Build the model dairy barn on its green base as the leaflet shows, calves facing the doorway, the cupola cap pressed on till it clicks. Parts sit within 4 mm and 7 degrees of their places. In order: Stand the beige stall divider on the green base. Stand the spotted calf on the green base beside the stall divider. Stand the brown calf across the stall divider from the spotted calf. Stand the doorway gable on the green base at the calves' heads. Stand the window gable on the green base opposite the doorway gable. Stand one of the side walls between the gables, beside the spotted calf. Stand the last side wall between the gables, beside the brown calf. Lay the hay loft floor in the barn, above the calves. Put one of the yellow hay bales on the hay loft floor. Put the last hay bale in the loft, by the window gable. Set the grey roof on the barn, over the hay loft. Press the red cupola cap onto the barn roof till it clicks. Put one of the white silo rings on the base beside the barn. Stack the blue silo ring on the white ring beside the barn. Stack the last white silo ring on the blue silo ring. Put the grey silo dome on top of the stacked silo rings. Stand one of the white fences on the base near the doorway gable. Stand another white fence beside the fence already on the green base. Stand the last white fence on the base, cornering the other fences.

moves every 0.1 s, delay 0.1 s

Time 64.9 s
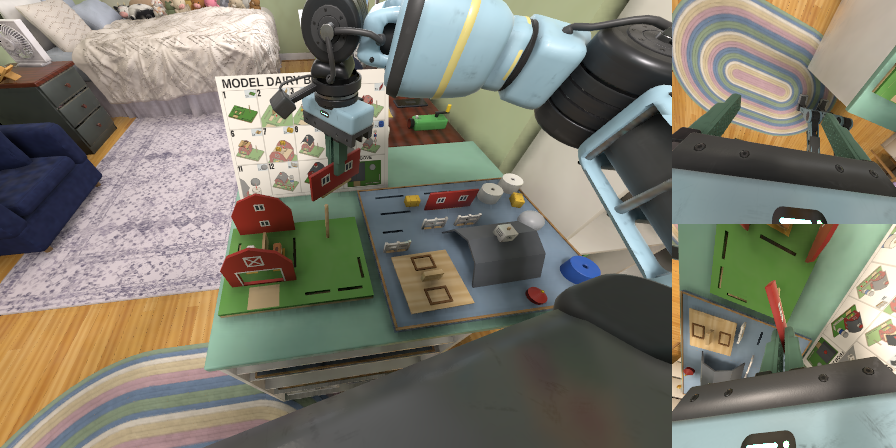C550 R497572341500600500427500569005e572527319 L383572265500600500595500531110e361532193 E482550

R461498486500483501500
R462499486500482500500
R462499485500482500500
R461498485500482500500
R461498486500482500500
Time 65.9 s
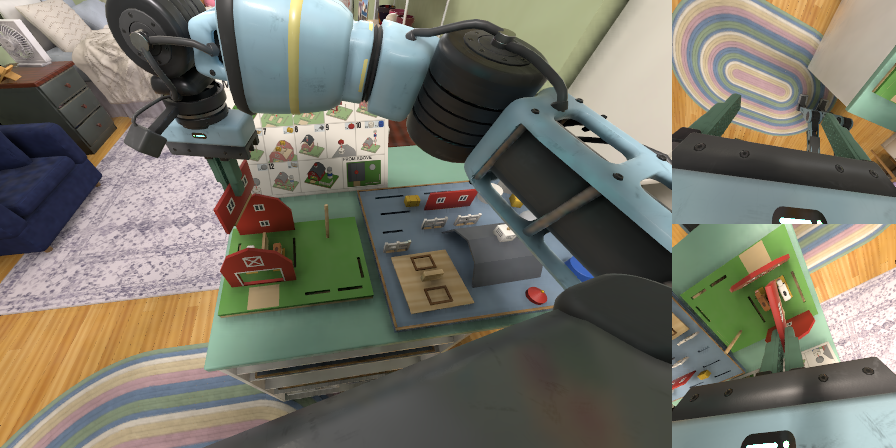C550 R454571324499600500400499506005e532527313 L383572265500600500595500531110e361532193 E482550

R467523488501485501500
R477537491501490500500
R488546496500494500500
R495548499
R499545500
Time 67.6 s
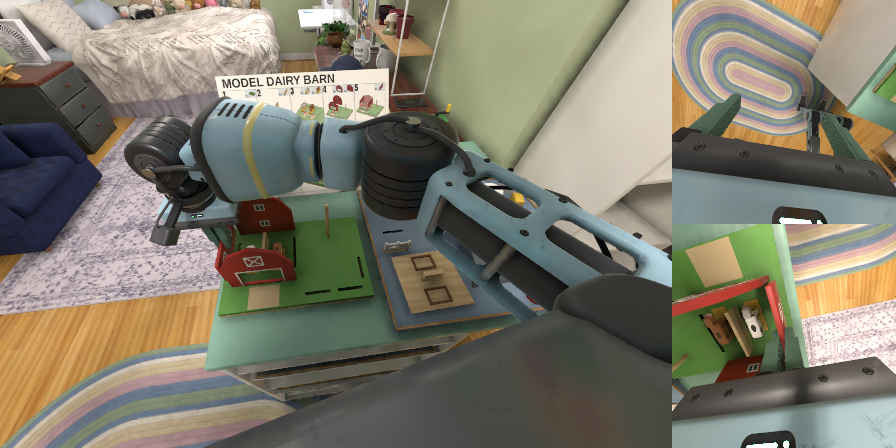C550 R442602320499600500401499486005e519544308 L383572265500600500595500531110e361532193 E482550

R505502500
R504503501
R502504500
R500505500
R500506500
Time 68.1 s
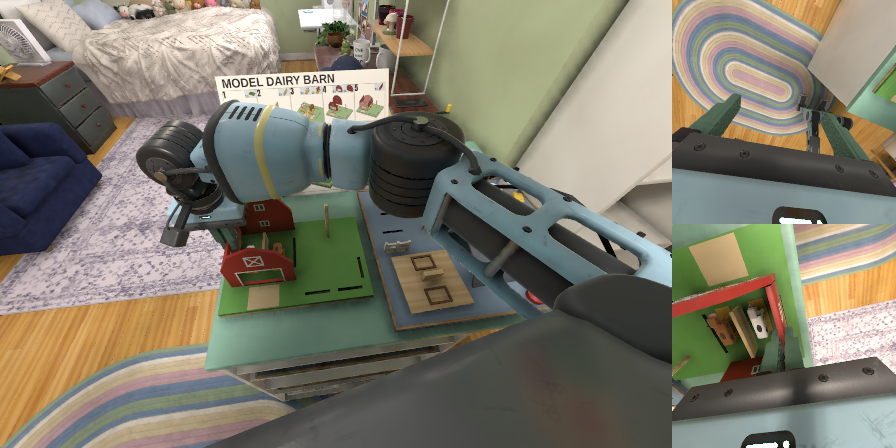C550 R445604320499600500401499486005e521544309 L383572265500600500595500531110e361532193 E482550

R500506500
R500506500
hold
hold
R500501500500500500510
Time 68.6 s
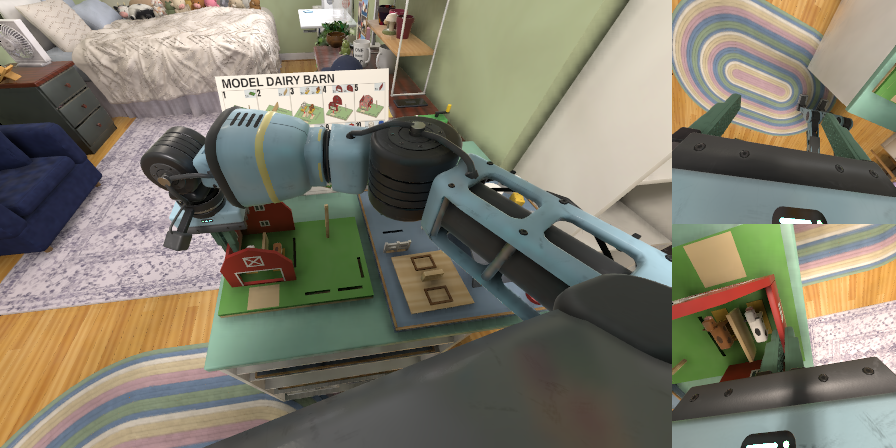C550 R444606320499600500401499486005e521546309 L383572265500600500595500531110e361532193 E482550

R500501500500500500509
hold
hold
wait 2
R500490500
R500478500
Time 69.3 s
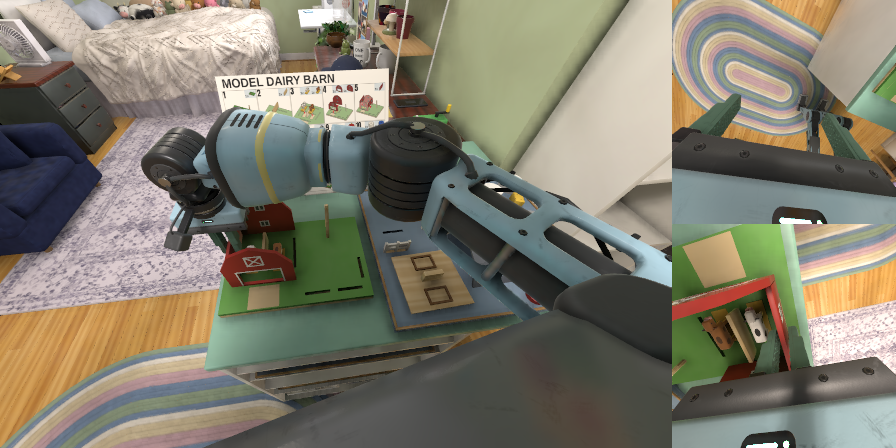C550 R444606320499600500401499486014e521546309 L383572265500600500595500531110e361532193 E482550

R500464500
R502454501500501500500
R510453503500504500500e509470503
R520460506500507500504e519475508
R534474511500512500500e534484514
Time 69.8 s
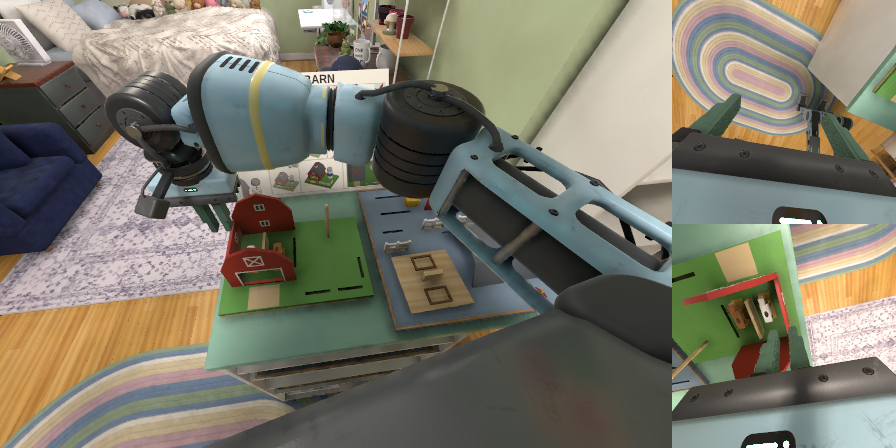C550 R446587320499600500401499488014e523535310 L383573265500600500595500531110e361532193 E482550

R545488514499516500500
R549496517499518500500
R550506516499518499500
R550507516500517499500
R550508515500517500500
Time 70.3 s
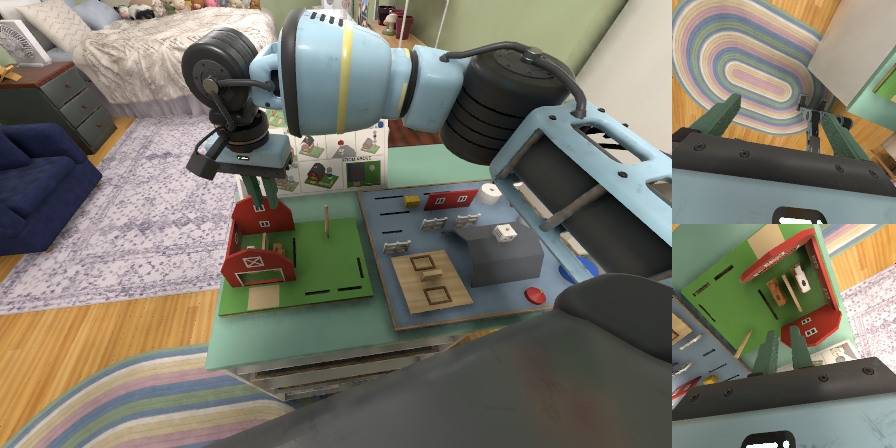C550 R467581327499600500401499514018e546531318 L383573265500600500595500531110e361532193 E482550

R550509516500518500500
R550509516499518500500
R550508516499517500500
R550508516500517499500
R549509515500517499500e541502493
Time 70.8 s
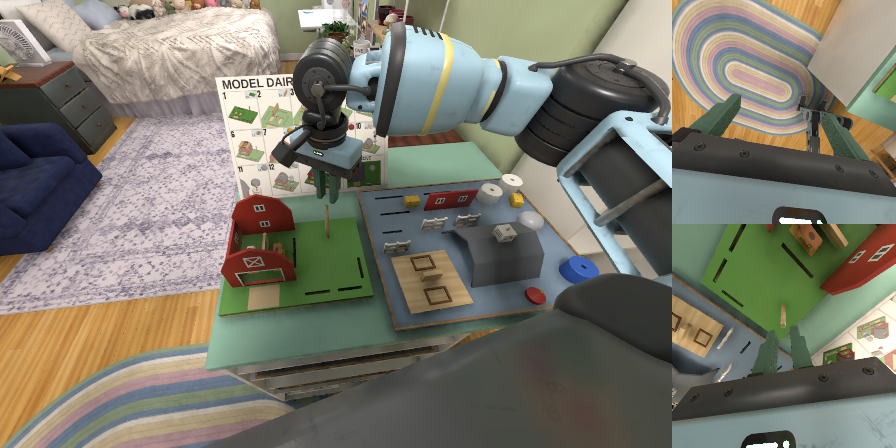C550 R494585336499600500411499546018e573535320 L383573265500600500595500531110e361532193 E482550

R549509515500517500500e540503491
R550508516500518500500e539505489
R550507516500518500500e537504487
R550508515500517500500e534503486
R550509515499517500500
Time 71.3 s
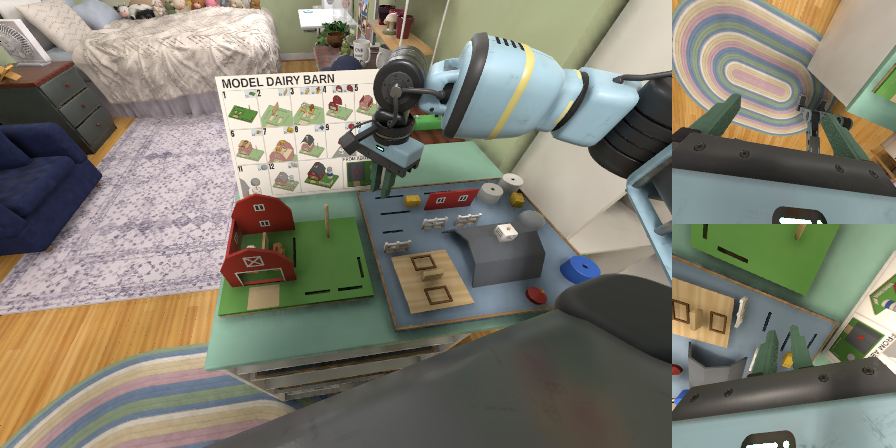C550 R524589346499600500434499575018e595536314 L383572265500600500595500531110e361532193 E482550

R549508516500518500500
R550508516500518499500
R550508515500517499500
R550509515500517500500
R547510515500516500500
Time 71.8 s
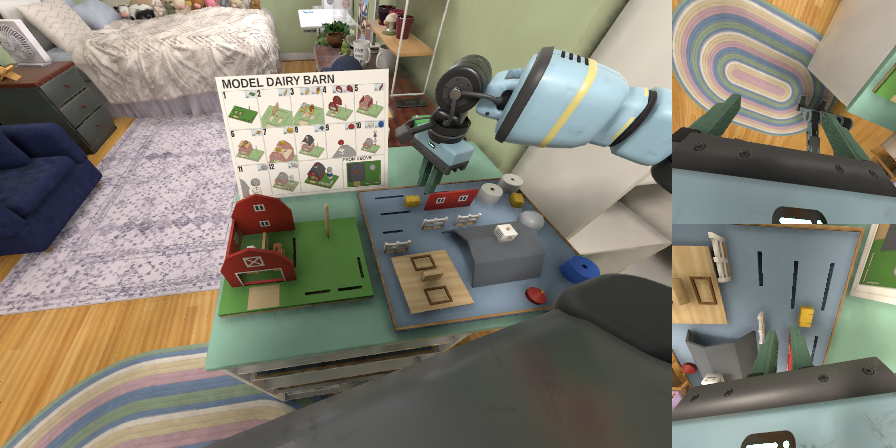C550 R549594354500600500459500591018e611539305 L383572265500600500595500531110e361532193 E482550

R542510514500515500500
R530509510500511500500
R518507505500506500500e505499496
R508504502501503499500
R502501501
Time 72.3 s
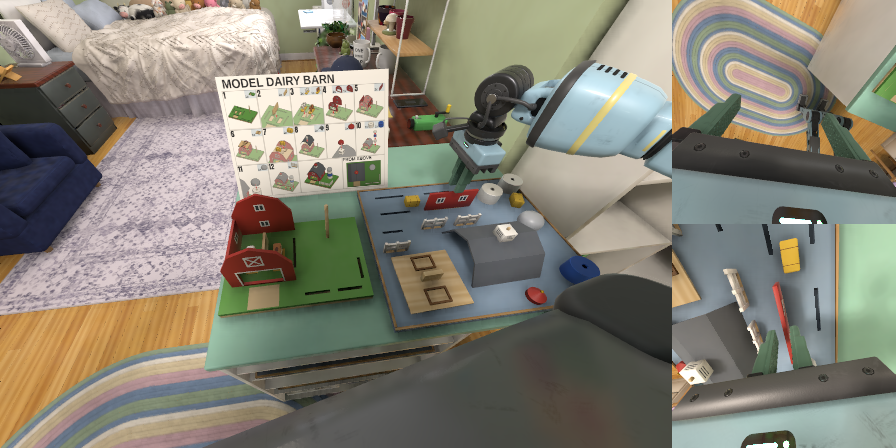C550 R570599361499600500484500599018e618541300 L383572265500600500595500531110e361532193 E482550

R500500500500500500500
hold
R500501500
R499506500500499500500
R499511501
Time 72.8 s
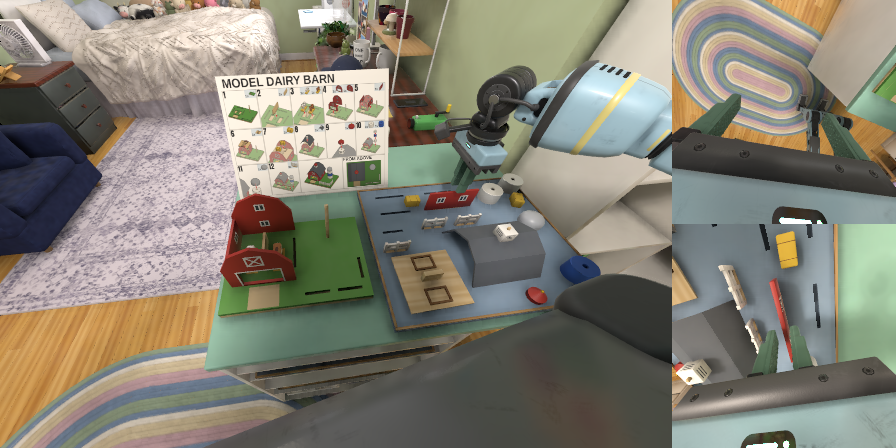C550 R572599361499600500486500599018e619541300 L383572265500600500595500531110e361532193 E482550

R500515501500499500500
R500517500
R500514500
R500508500
R500504500
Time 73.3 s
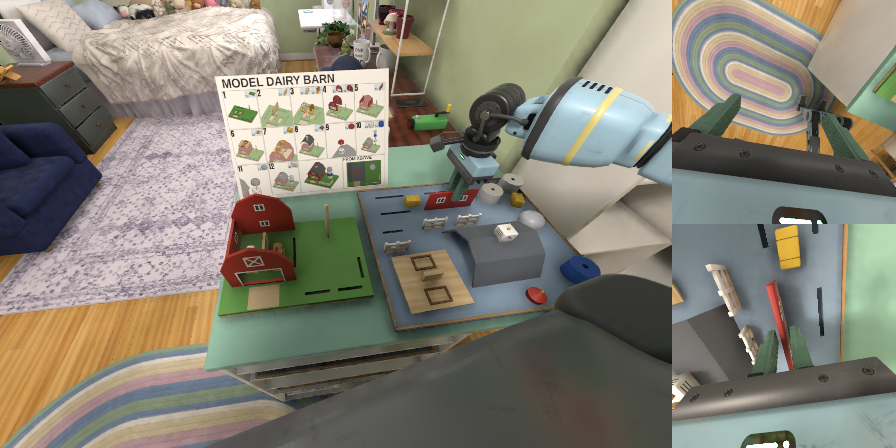C550 R571607361499600500485500599018e618543300 L383572265500600500595500531110e361532193 E482550

R500501500
hold
R500499500500500500482
hold
hold
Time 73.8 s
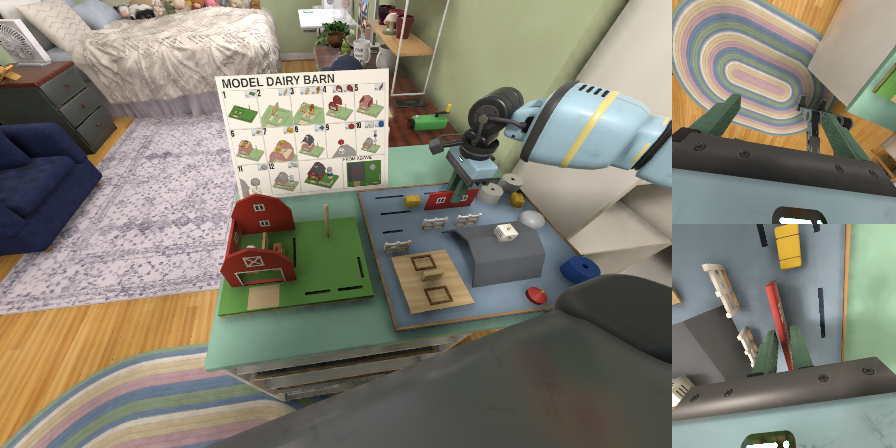C550 R572608361499600500485500599016e618544300 L383572265500600500595500531110e361532193 E482550

hold
hold
hold
R499492500
R497482499500498500500
R486476494500493500500
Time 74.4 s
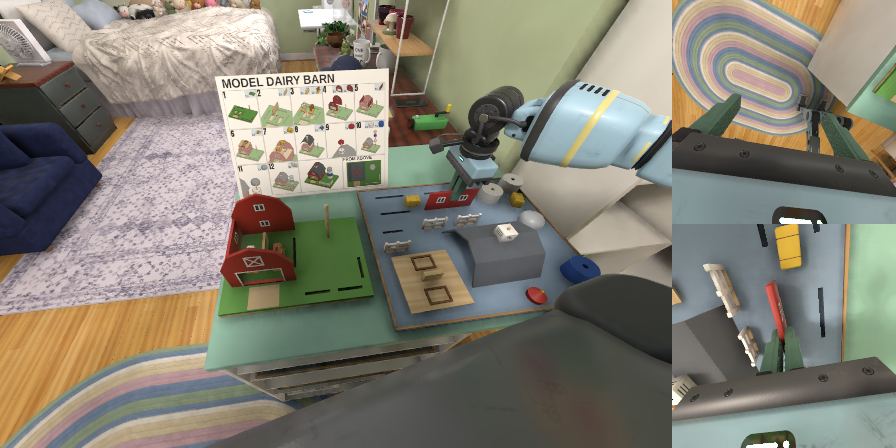C550 R571606361499600500485500599005e618543300 L383572265500600500595500531110e361532193 E482550

R473476489500487500500
R465478487500484500500
R462483486500482500500e487491510
R461485486500481500500
R460487485499481500500
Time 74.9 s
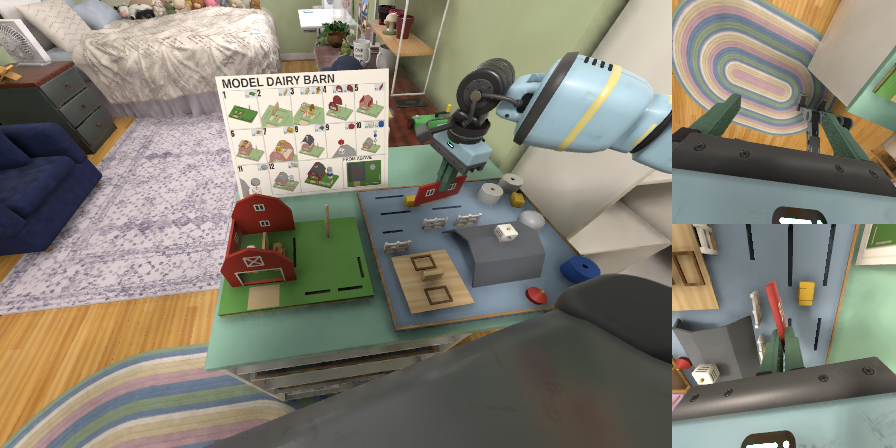C550 R559595357499600500465499594005e614539303 L383572265500600500595500531110e361532193 E482550

R460488485499482500500
R461487485500482500500
R461486485500481500500
R461487485500481500500e477492512
R461487485500482501500e476490511
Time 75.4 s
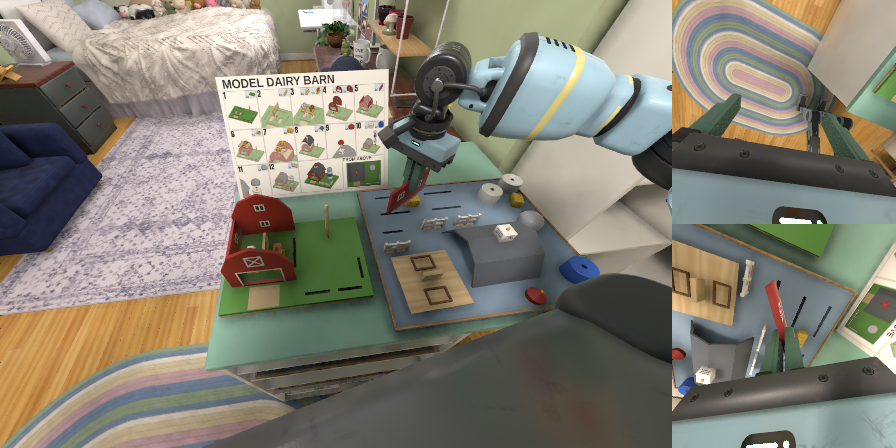C550 R538588348500600500434500575005e603537310 L383573265500600500595500531110e361532193 E482550

R461487485500482501500
R461487485499481500500
R461488485499481500500
R461486486500482500500
R461486485500482500500
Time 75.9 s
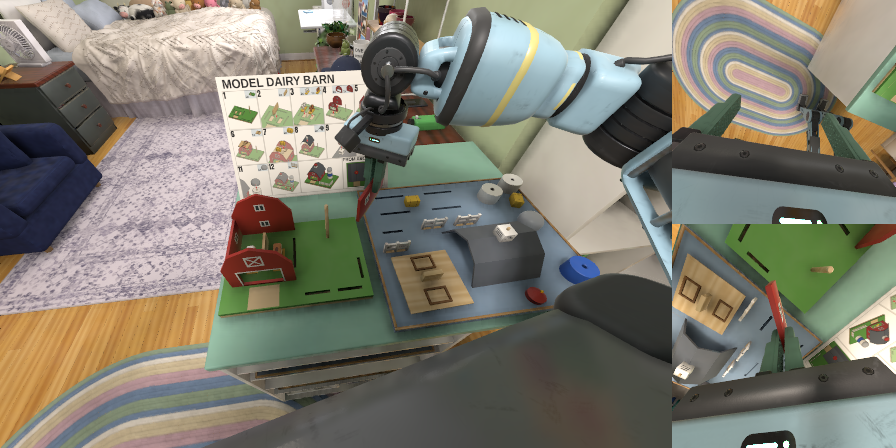C550 R514580339499600499410500544005e588532316 L383573265500600500595500531110e361532193 E482550

R461487485500481500500e466490506
R461488485500481501500
R461489485500482501500
R462493485500482500500
R464503486500483500500
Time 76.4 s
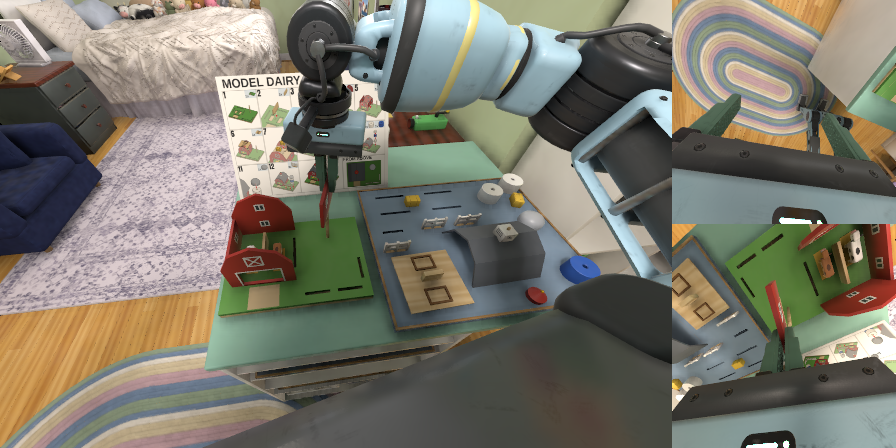C550 R493573330499600499400499510005e569528319 L383572265500600500595500531110e361532193 E482550

R468515488500485500500
R479532493500490500500
R489545496500494501500
R497550499e500522502
R500548500
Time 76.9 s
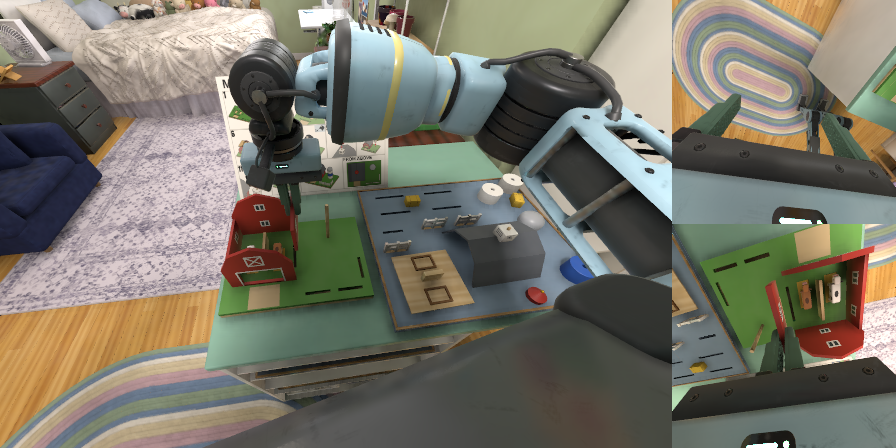C550 R479585325500600499401500486005e556534320 L383572265500600500595500531110e361532193 E482550

R500535500501500500500
R500523500
R500510500
hold
hold
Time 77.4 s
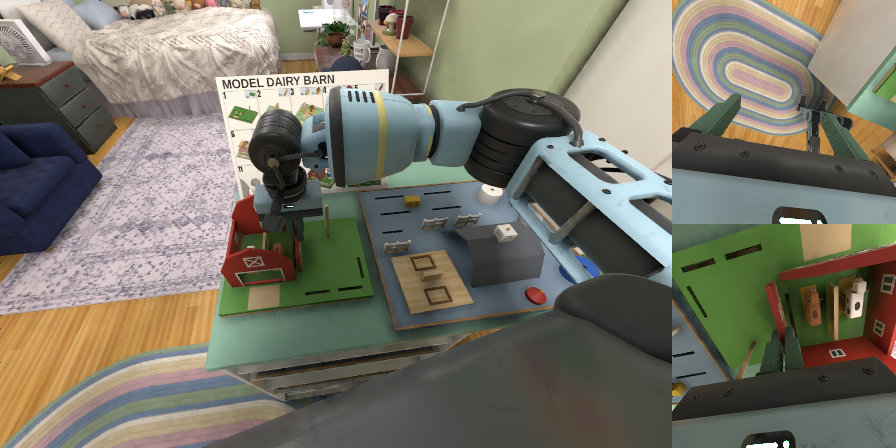C550 R478602325499600500401499485005e555542320 L383573265500600500595500531110e361532193 E482550

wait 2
R499500500
R497501499
R495502499
R495502499
R495501499
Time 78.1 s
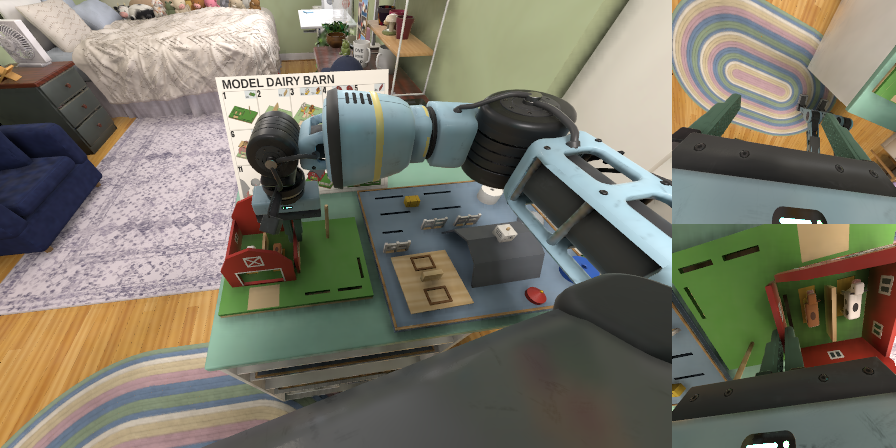C550 R477603324499600499401499485005e554543320 L383573265500600500595500531110e361532193 E482550

R495501499
R496503500
R498505500
R500505500
R500505500
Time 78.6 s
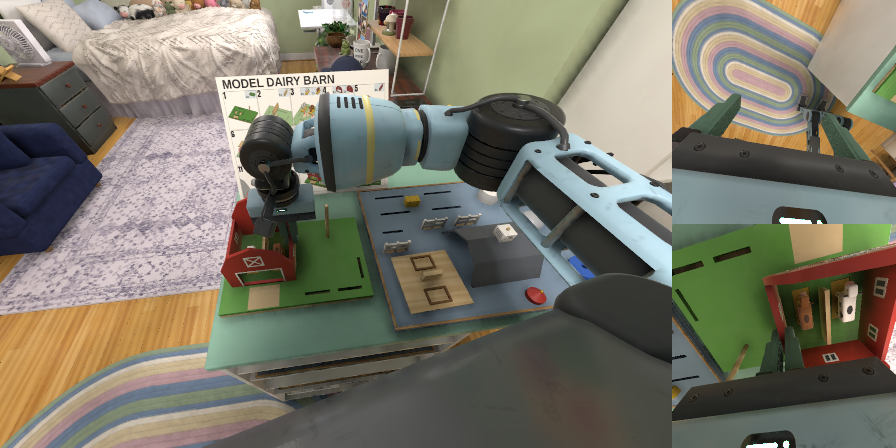C550 R475604324500600499401499485005e552544320 L383573265500600500595500531110e361532193 E482550

R500506500
R500504500
hold
hold
R500501500500500500510
R500501500500500500509
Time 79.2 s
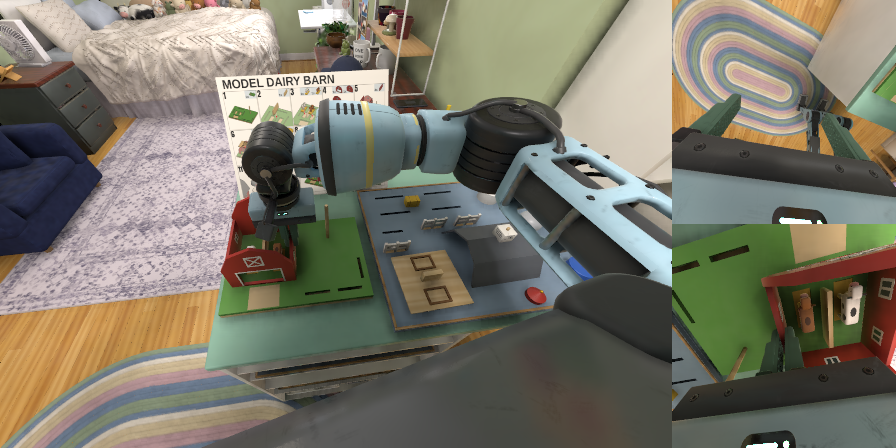C550 R475606324499600499401499485005e552545320 L383573265500600500595500531110e361532193 E482550

hold
hold
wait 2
R500489500
R501479500
R505476499500503500500
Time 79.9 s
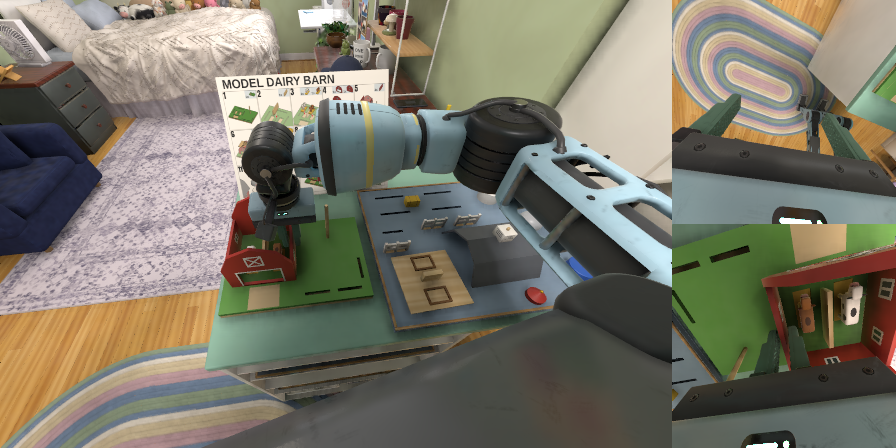C550 R475605324499600499401499485014e552544320 L383573265500600500595500531110e361532193 E482550

R510479497499506500500
R519486496500512500500
R527494494500517500508
R530500493500518500500
R531502493500519500500
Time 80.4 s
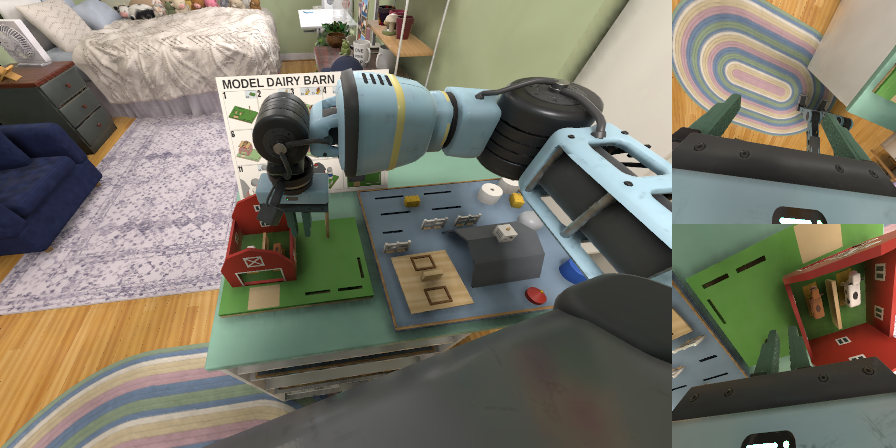C550 R483596322499600500400499503016e561539320 L383573265500600500595500531110e361532193 E482550

R531504493499519499500
R531505493499519499500
R531505493500519500500e529500496
R531504493500519500500e532498494
R531503493500519500500
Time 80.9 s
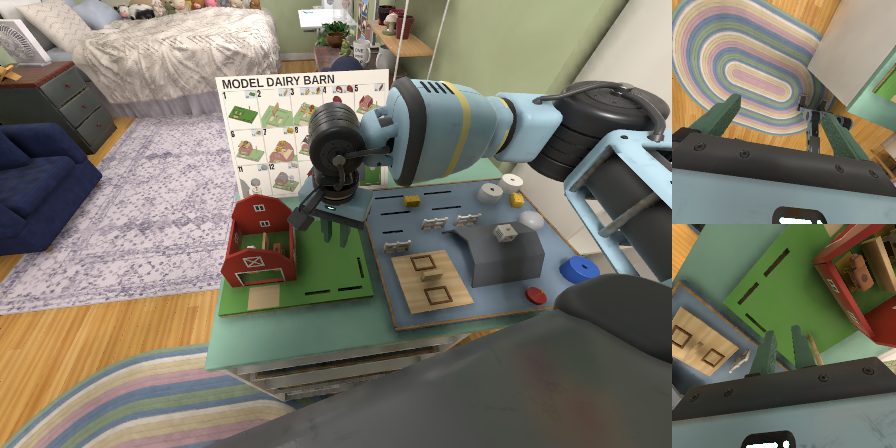C550 R500597318499600500408499538022e578540319 L383572265500600500595500531110e361532193 E482550

R530504493500519500500
R530506493499518500500
R531504493500518500500
R531504493500519499500
R531504493500519499500
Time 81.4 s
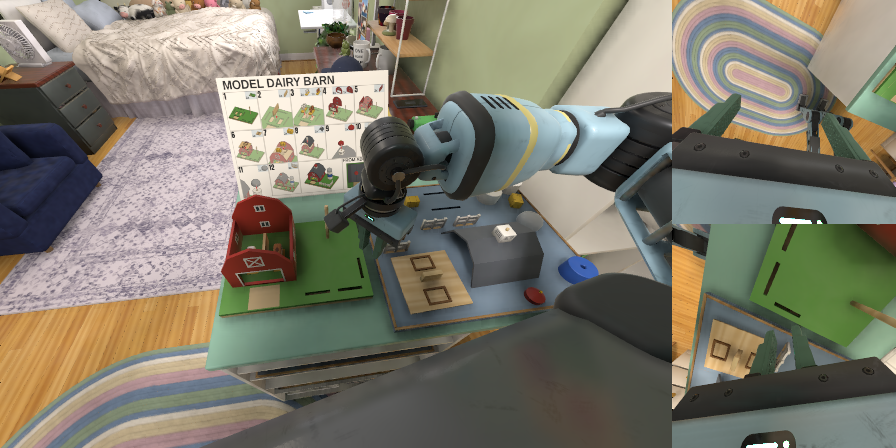C550 R517600315499600500427499568022e595541314 L383573265500600500595500531110e361532193 E482550

R530504493500519500500
R531504493500519500500
R531504493499519500500
R531504493499518500500
R529505493500518500500
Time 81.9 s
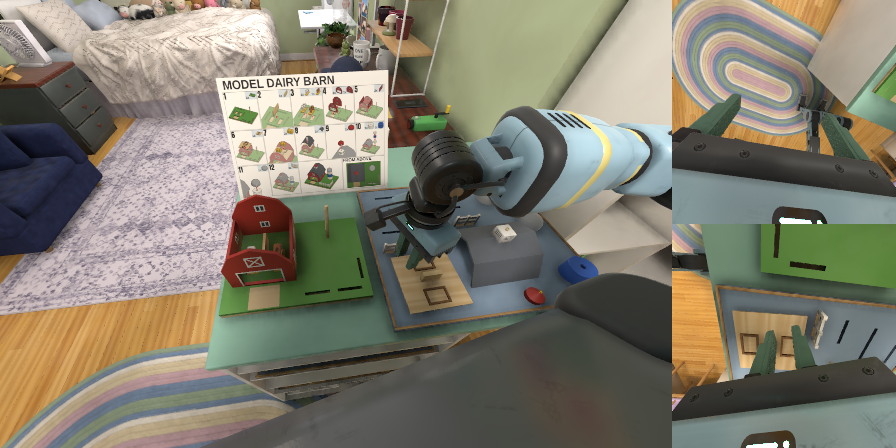C550 R534603311499600500457500590022e612543305 L383573265500600500595500531110e361532193 E482550

R527506494500517499500
R520507495500512499500
R513507497500507500500
R506504499500503500500
hold
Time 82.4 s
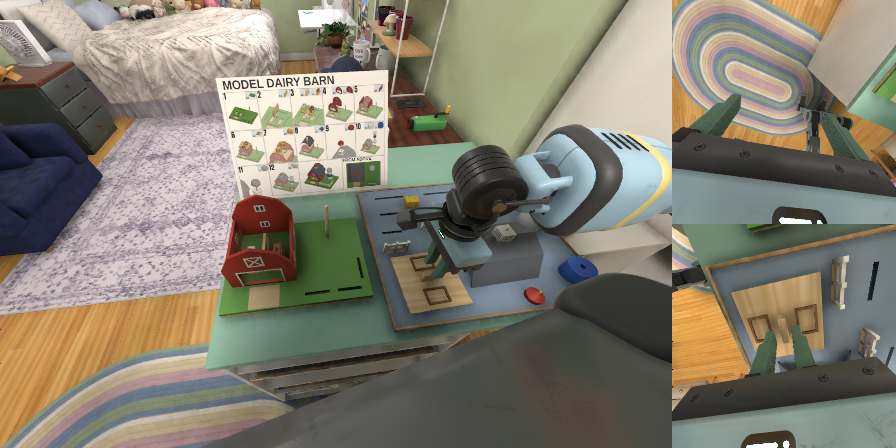C550 R546606308499600500481500598022e623545296 L383573265500600500595500531110e361532193 E482550

hold
R500505500
R500511500e498499502
R500515500e498502502
R500515500
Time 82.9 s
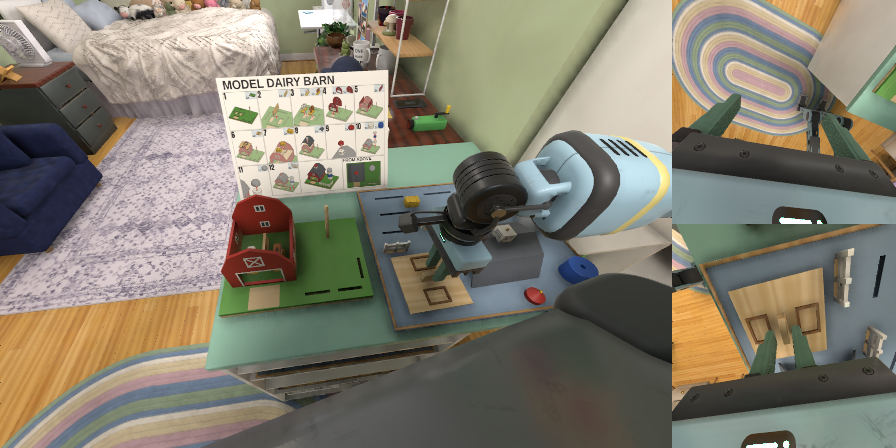C550 R547608308499600500482500598022e623545296 L383573265500600500595500531110e361532193 E482550

R500512500
R500508500
R500504500
hold
hold
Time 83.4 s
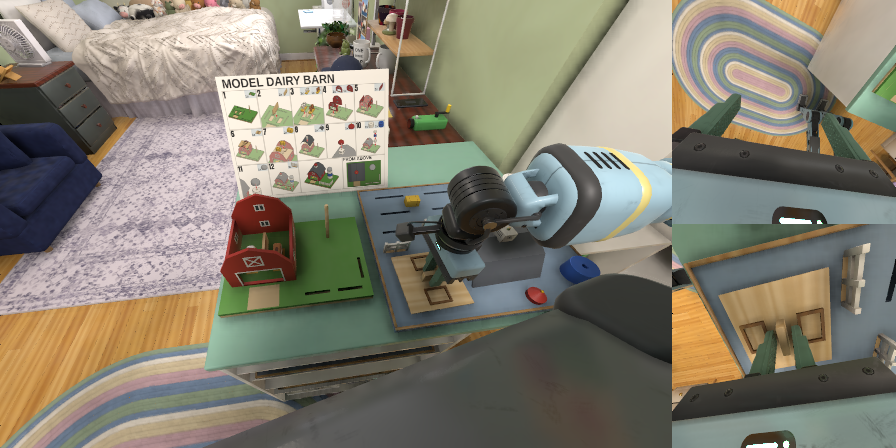C550 R547613308499600500482500598022e623546296 L383572265500600500595500531110e361532193 E482550

R500500500500500500478
hold
hold
hold
hold
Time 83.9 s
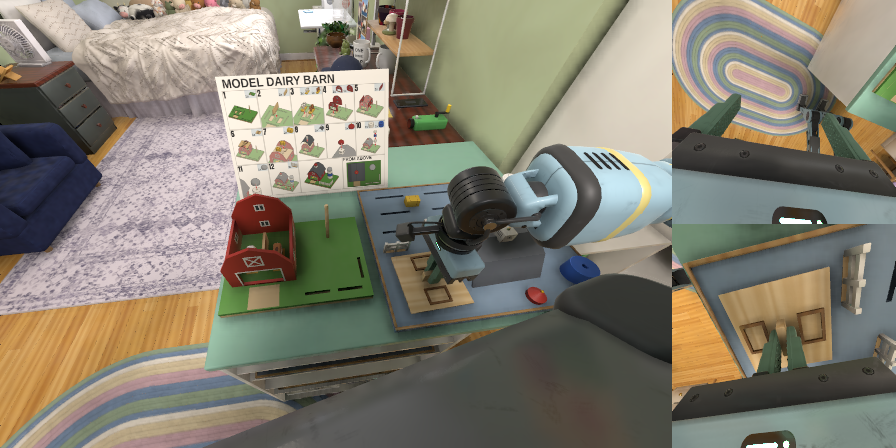C550 R547613308499600500482500598009e623546296 L383572265500600500595500531110e361532193 E482550

hold
R500491500
R499480500
R494467501
R487458502500501500500
R475460504e480481519
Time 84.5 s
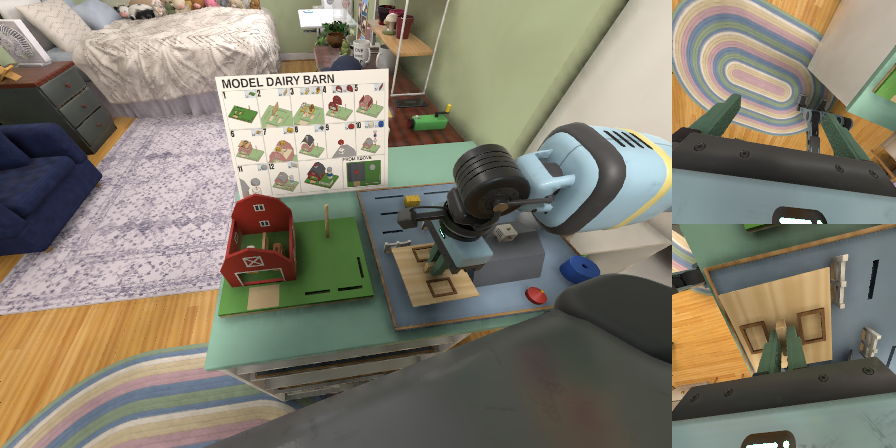C550 R545603308499600500482500598009e622544296 L383572265500600500595500531110e361532193 E482550

R464467506
R457475507
R454482508
R452486508
R451488508e453489521
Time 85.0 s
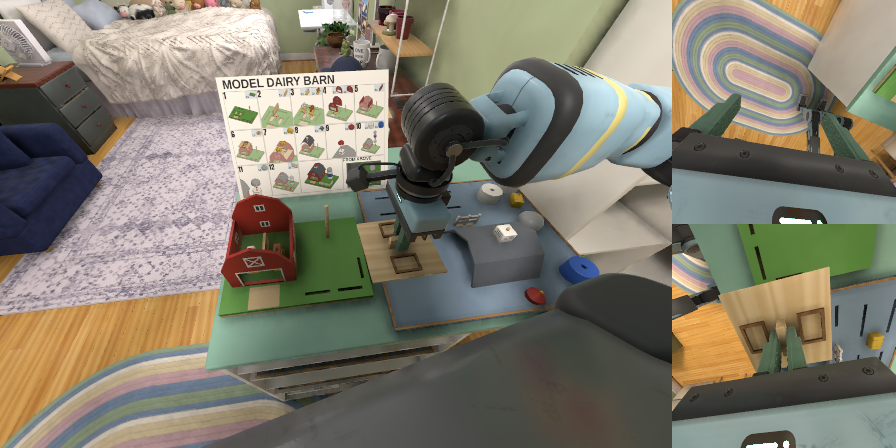C550 R527589311500600500483500599009e604536310 L383573265500600500595500531110e361532193 E482550

R451490508500501500500 Le500502501
R451490508
R451490508e454491510
R451487509
R451489508501501501500
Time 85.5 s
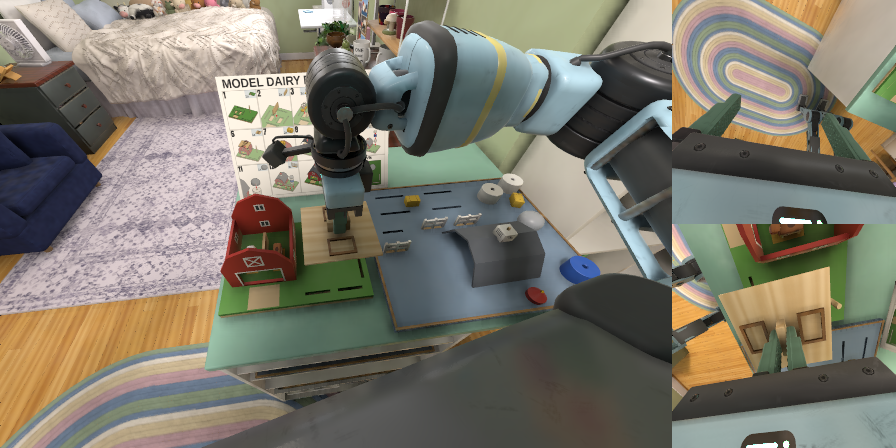C550 R497582316500600499484501599009e577531319 L383572265500600500595500531110e361532193 E482550

R452491508
R451491508
R452492508
R454496508
R459500508
